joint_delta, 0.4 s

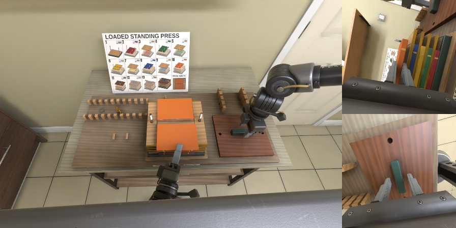R joints 87 46 -123 107 -56 -12 60, 443 -343 75, 0 0 -100, -100 3 0, 44. L joints -2 8 -87 109 67 -3 -100, 339 -45 159, 94 -34 0, 0 0 -100, 14. Torso joints 859. Base. Camera 120 -4 722, 55 -3 -84, -6 -100 0

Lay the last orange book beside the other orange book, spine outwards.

R472491497473522491482467 L497502505472494508528510 B500500500
